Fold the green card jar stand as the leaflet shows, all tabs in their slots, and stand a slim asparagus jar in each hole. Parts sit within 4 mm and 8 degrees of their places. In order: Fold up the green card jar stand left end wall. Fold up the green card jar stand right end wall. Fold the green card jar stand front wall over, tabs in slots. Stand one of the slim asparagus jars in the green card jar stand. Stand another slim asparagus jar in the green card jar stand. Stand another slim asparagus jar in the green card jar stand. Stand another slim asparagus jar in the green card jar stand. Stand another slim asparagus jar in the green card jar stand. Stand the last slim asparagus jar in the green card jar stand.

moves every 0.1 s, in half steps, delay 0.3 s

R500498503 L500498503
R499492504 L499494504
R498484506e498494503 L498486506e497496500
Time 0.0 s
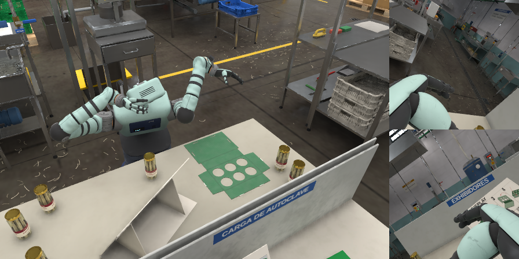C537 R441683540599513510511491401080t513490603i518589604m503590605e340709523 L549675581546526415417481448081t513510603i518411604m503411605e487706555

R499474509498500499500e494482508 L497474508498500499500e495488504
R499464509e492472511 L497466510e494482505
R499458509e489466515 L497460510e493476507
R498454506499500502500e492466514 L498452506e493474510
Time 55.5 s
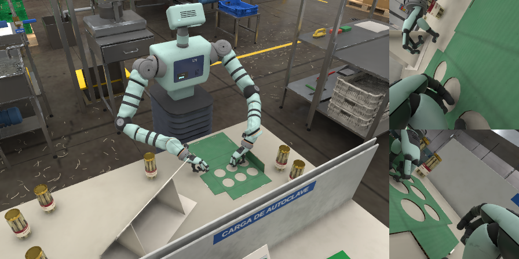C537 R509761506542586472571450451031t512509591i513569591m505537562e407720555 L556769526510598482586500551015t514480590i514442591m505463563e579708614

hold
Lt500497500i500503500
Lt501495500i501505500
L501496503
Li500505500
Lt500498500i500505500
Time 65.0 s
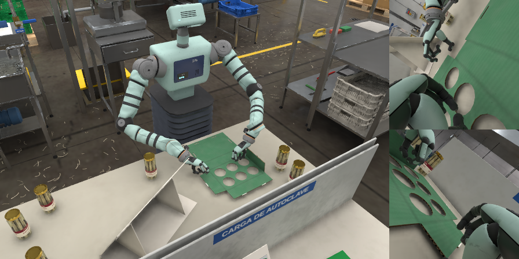C537 R510763506542586472571450451031t512509591i513569591m505537562e408722557 L556759526506598480586505551002t515473590i516454591m506463557e583706616

Lt500496501i500503501
Lt500496501
Lt500496500i500502500
Lt500496500
Lt500495500
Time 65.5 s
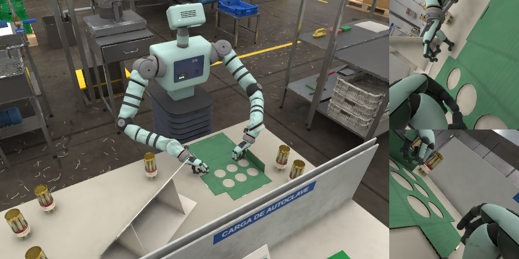C537 R510763506542586472571450451031t512509591i513569591m505537562e408722557 L556759526506598480586505551000t515469590i516457592m506464562e583706616

Lt500499499i501503498
Lt500498498m500500498
Lm500500497
hold
L502504501501500498500
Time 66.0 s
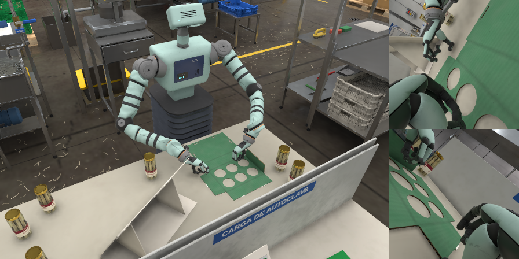C537 R510763506542586472571450451031t512509591i513569591m505537562e408722557 L556760526506598480586505551000t515466591i516457592m506463562e583706616

L500522500503498493500t500503501i499496500m499500500
L497530501504498491500t500510500i499488500m500500502
L499518502t499514500i498483500m500500503
L501502503501500498500i498486500m500500502
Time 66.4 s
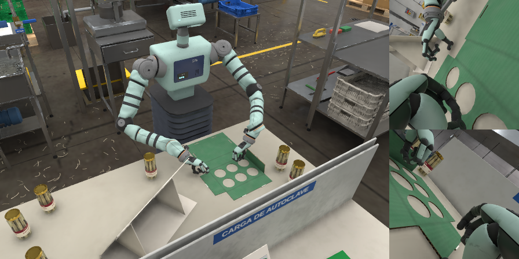C537 R510763506542586472571450451031t512509591i513569591m505537562e408722557 L556761526508598481586503551000t514466590i517457592m506463560e583706616

Lm500500501
Lt500503500
hold
Lt501500500i500501500
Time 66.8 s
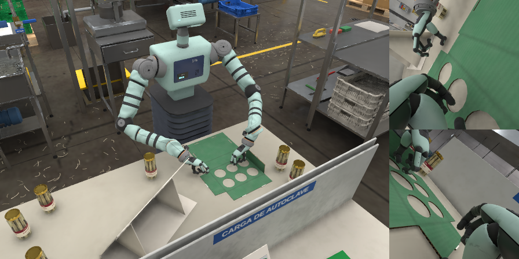C537 R509763506542586472571450451031t512509591i513569591m505537562e408722557 L556765526511598483586500552014t514479590i515442592m505463562e581707614

L499500502t500498500i500502499
L498506504t500500501i500501500
L498508504
L499508502
L499508502
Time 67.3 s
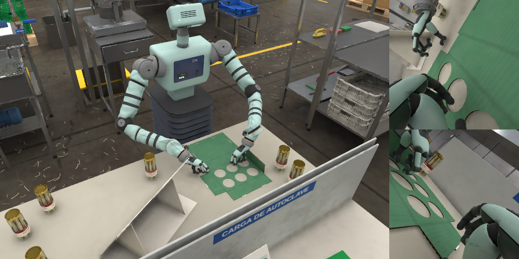C537 R509763506542586472571450451031t512509591i513569591m505537562e408722557 L556765526511598483586500552015t514480590i514441591m505463562e581707614

L501508503t500500499
L501506503
L499506502
L501508503
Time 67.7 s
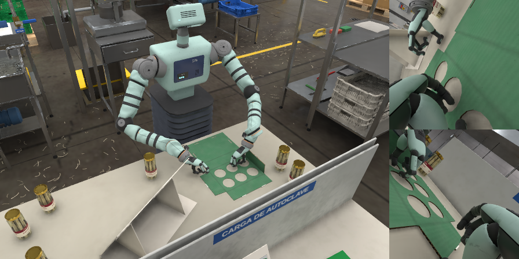C537 R509763506542586472571450451031t512509591i513569591m505537562e408722557 L556768526511598483586500552016t514480591i514441592m505463562e580708614

L501496503
Lt500500501
hold
hold
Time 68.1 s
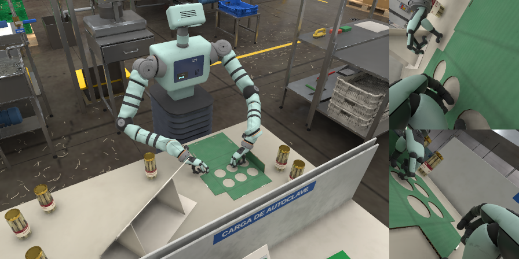C537 R509763506542586472571450451031t512509591i513569591m505537562e408722557 L556769526511598482585500552015t514480590i514442590m505463562e579709614

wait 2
Lt501495500i501504501
hold
L501496503i501505500
Li500505500
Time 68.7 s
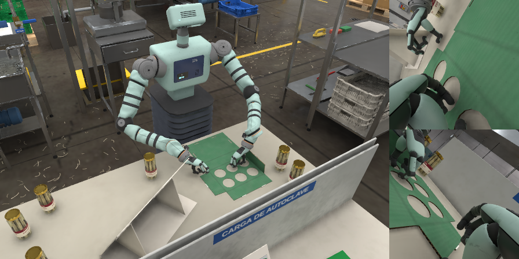C537 R509763506542586472571450451031t512509591i513569591m505537562e408722557 L556769526511598483586500552015t514480591i514441591m505463562e579709614

Lt500498500i500505500
Li500505500
Lt500498499i501505500
Lt500502500i500501500
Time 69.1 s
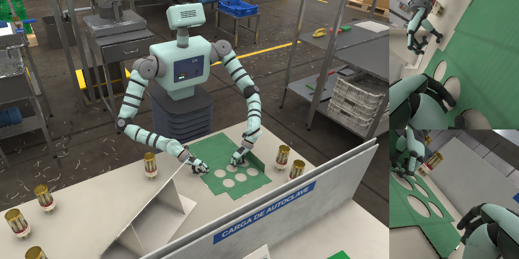C537 R509763506542586472571450451031t512509591i513569591m505537562e408722557 L556768526511598483586500552008t515475591i515447592m505463562e579708614

Lt500499498i500502498m500500499
Lt500497498i500503498m500500497
L498496504t500495498i501504498
Lt500497499i500503499m500500497
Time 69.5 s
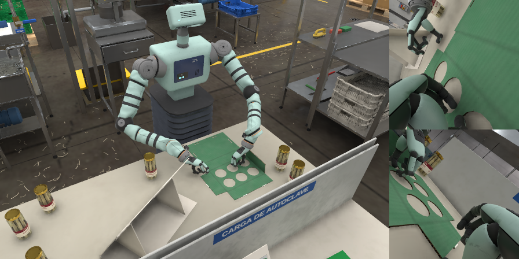C537 R509763506542586472571450451031t512509591i513569591m505537562e408722557 L556768526511598483586500552006t515476591i515450592m505463562e579708614

Lt500498499m500500497
hold
hold
hold
hold
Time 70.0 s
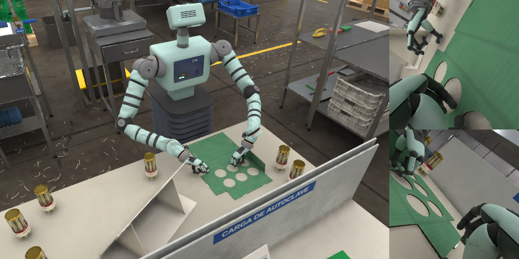C537 R510763506542586472571450451031t512509591i513569591m505537562e408722557 L556768526511598483586500552006t515475591i515450592m505463558e579709614

hold
L501486503499500502500
L501474503498500504500
L499472502498500504500
L499472502498500505500
L499472502496500505500
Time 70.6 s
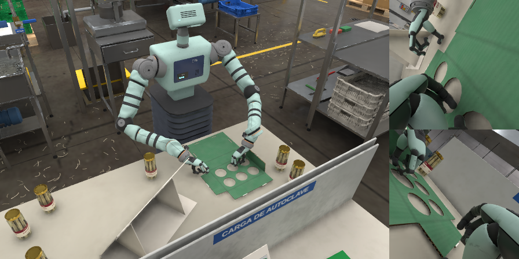C537 R509763506542586472571450451031t512509591i513569591m505537562e408722557 L556767526510598482586500552006t515475591i515450592m505463557e580708614

L501476503497500503500
L501484503
hold
hold
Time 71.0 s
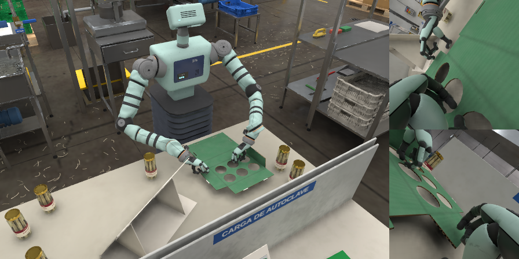C537 R510763506542586472571450451031t512509591i513569591m505537562e408722557 L556761526507598480585504552006t515475590i515450592m505463557e582707616

hold
R509496495 Lt500496498i501506497
R518496489 Lt501492497i502509495
R522498486500498500500 Lt501489496i502511494m500500498
R523496484 Lt501489495
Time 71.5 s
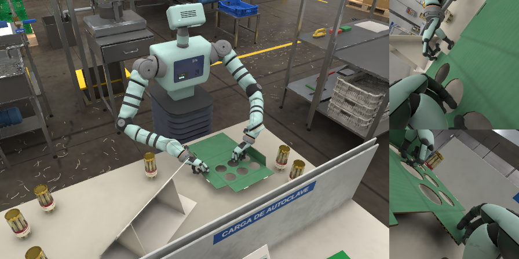C537 R510763506542586472571450451031t512509591i513569591m505537562e408722557 L556760526507598480585505552006t515475590i515450592m505463557e583707616

R522496486 Li502512493m500500498
R521496488500498500500 L498498504m500500498
L498506504
R503496499 L499516502501500498500
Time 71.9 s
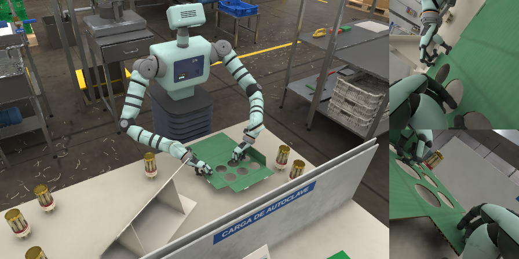C537 R514763502542586472572450452031t512509591i513569591m505537562e413721553 L556760526507598480585505552006t515475591i515450592m506463556e583707616

L499520502502500495500m500499499
R499494502 L499520502502500495500
R504486506 L499520502502500496500
R507476508 L498520504502500496500
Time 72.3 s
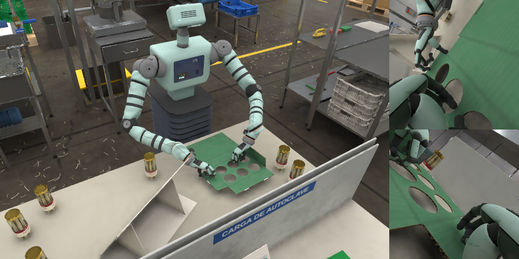C537 R517763501542586473572450452031t512509591i513569591m505537562e416720551 L556762526507598480585504552006t515475591i515450592m506463554e582708616

R513472510 L500510504
R517472510t501500500 Lt501485493i503513493
R521474512 L501506503t501483491i503515491
R522478514 Lt502481489i504517489
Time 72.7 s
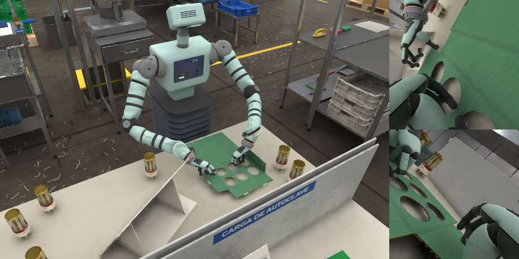C537 R518761501542586473572450452032t512509591i513569591m505537562e416720551 L556767526511598482586500552007t515475591i515451591m506462553e579708615

R526482516t503501500 Lt502479488i504518487
R528484517 Lt503477486i505520485
R528488517500502500500t504501499 Lt503476485i505521484
R528494517501504503500
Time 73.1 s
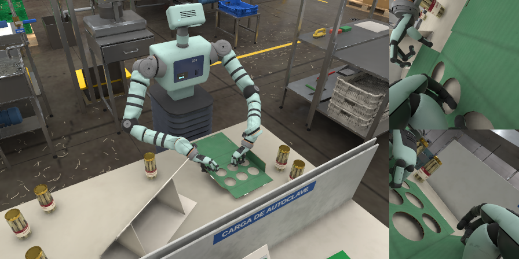C537 R521756503542586473572450452032t511508591i513569591m505537562e417719550 L556768526511598482586500552007t515475591i515451592m506462553e579709614

R529500518504508506500
R528504517506512507500t503501499
R527510514507514508500 L499498502500500500500
R523516512507516508500
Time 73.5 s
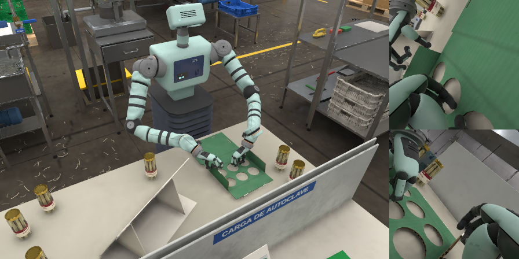C537 R527755506541587472572450451032t512509591i513569591m505537562e422721551 L556768526511598482586500552006t515475591i515451592m506462553e579709614

R519520511507516508500t502500500
R517522510507514508500e538510513
R512524508507514508500t501499500e534508511
R508524506507514508500
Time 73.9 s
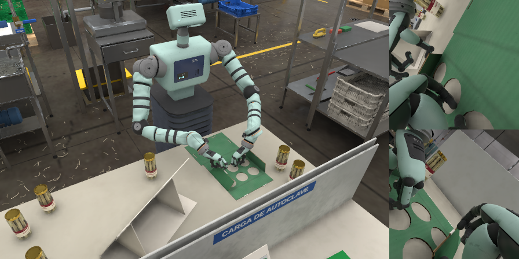C537 R532758509533590473569457442031t514510591i513569591m505537562e430725554 L556768526511598483586499552006t515475591i515450592m506462553e579709614

R505516504t500499500 Lt502480488i504519486m500500499
Rt500499500 Li504518487
Rt499499500 Lt501484492i503515490
Lt500488494i502512493
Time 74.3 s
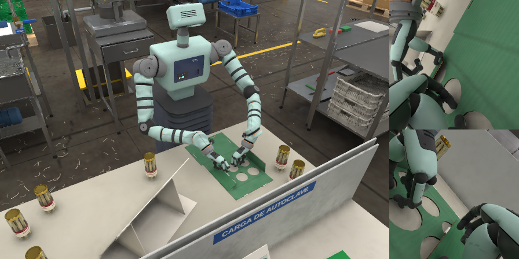C537 R535763510525594475565465433031t514510591i513569591m505537562e437727557 L556768526511598483586499552006t515475591i515450592m506462553e579709614

Rt499498500
hold
Lt501486493i502514491
Lt501484491i502515489
Rt499499500 Lt501481489i503517487
Lt502479488i504519486
Lt502477486i504521484
Lt502481489i504518487
Lt501485492i503514491
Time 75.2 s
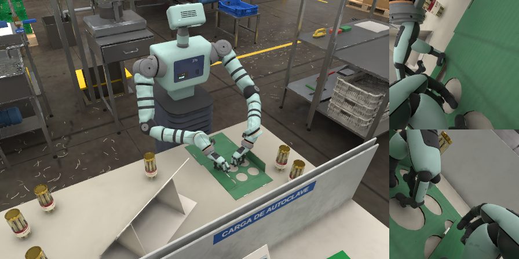C537 R535764511524594476565466432032t513509591i513569591m505537562e438728558 L556768526511598482586500552006t515475591i516451592m506462552e579709614

Lt501488494i502511493
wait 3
Rt499498500 Lt501490495i502510494
Lt501492496i502508495
Lt501493497i502507496
Lt500494497i501506496
Lt500495498i501506497
Li500505497m500500501
hold
R497496501 Lt500496498
R494484499496504498500t500499500 Lm500500501
R487470494494506495500 Lm500500501
R480466491495508496500 Li501504498
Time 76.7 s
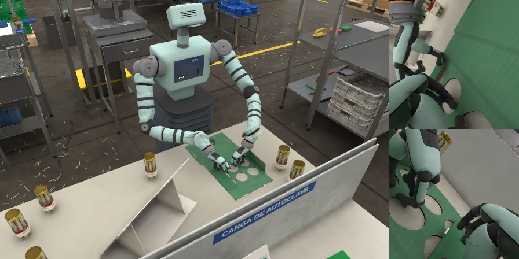C537 R535764511524594476565466432032t512508591i513569591m505537562e438728558 L556768526511598482586499552006t515475591i515450592m506462553e579709614

R475468487498512499500 Lm500500501
R471472482500514500500t500501500
R466478483500514500500
R466480483498514499500 Lm500501501
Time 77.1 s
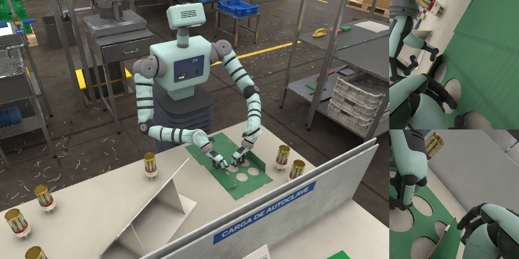C537 R532759509525593472561463430033t512508591i513569591m505537562e435728559 L556768526511598482586499552006t515475591i515450592m505462554e579709614

R472476485498514499500
R482470492500514500500e503500497
R496466500499514502500
R515474511499514502500
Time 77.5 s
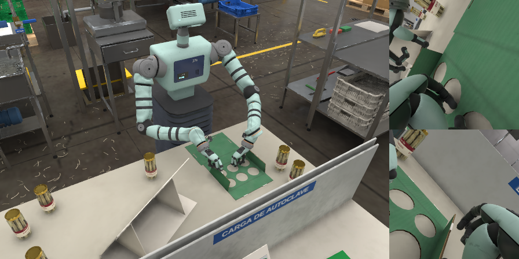C537 R525754504522593469553462424032t512509591i513569591m505537562e433729560 L556768526511598482586500552006t515475591i515450592m505462555e579709614

R529488518500514500500
R529504519500514500500
R521514516500512500500
R507524508
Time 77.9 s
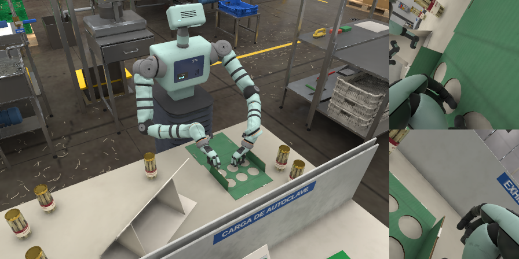C537 R524749504519593467545462419032t512509591i513569591m505537562e436730561 L556768526511598482586499552006t515475591i515450592m506463555e579709614

R496528500498502499500
R489516495
R487504494
R491498496
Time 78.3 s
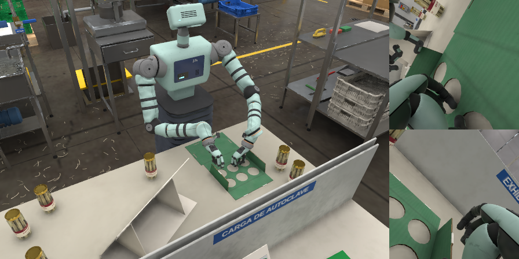C537 R529752507516593466539463416032t512509591i513569591m505537562e443732566 L556768526511598482586500552006t515475591i515450592m506463555e579709614

R492496499
hold
hold
hold
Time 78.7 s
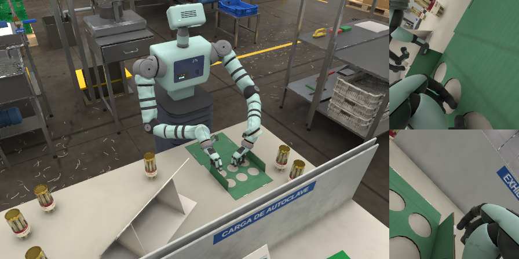C537 R527755505516593466538462416032t512509591i513569591m505537562e441732566 L556768526511598482586500552006t515475591i515450592m506463555e579709614

hold
R497496501
hold
hold
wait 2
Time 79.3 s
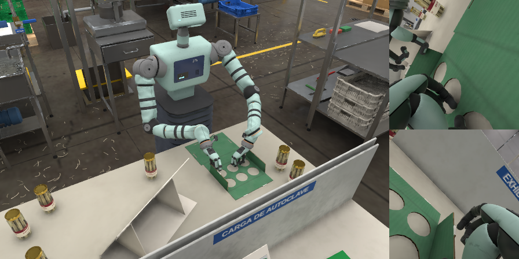C537 R526754505516593466538462416032t512509591i513569591m505537562e440732565 L556768526511598482586500552006t515475591i515450592m506463555e579709614

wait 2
R506484505 Lt500497499
R514472508e519494493 Lm500500501
R518466508504500502500e525490489 Li500503498
R523466504506498505500e529486485
R524474500510494507500e528480473 Lm500500501
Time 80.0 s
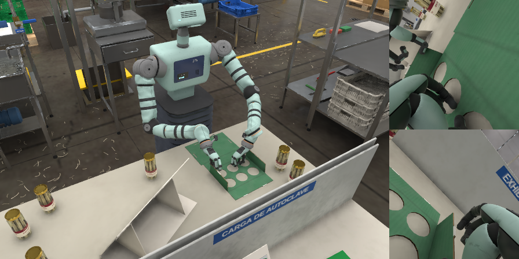C537 R527753505516593466538462416032t512509591i513569591m505537562e441732566 L556768526511598482586500552006t515475591i515450592m506463555e579709614

R523488497515492507500e524472462 L499494502t501497499
R523506493520492509500e525472465 L499486502
R522522490524490511500 L499478502499500502500
R517532492526488511500 L499476502
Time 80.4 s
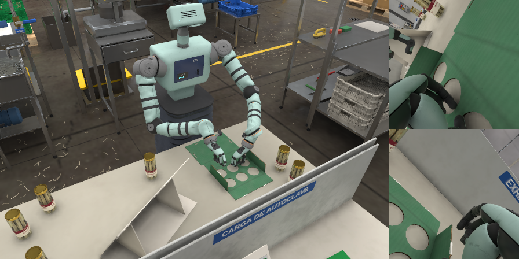C537 R532747506514595471541468415032t512509591i513569591m505537562e446729562 L556768526511598482586500552006t515475591i515450592m506463556e579709614

R513534495524488511500 L499476502499500502500
R508522497513492506500 L497474503498500504500
R500504500504498502500 L498476504
L499484502
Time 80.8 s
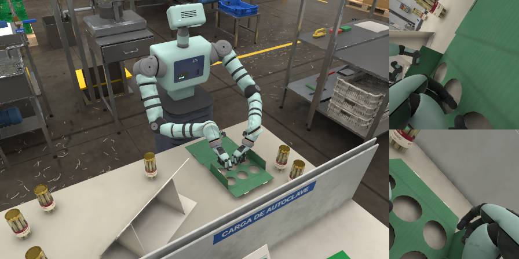C537 R536753505507599488550486414032t512509591i513569591m505537562e452724556 L556765526510598482586500552006t515475591i515450592m505463557e581708615

hold
hold
R500498500
hold
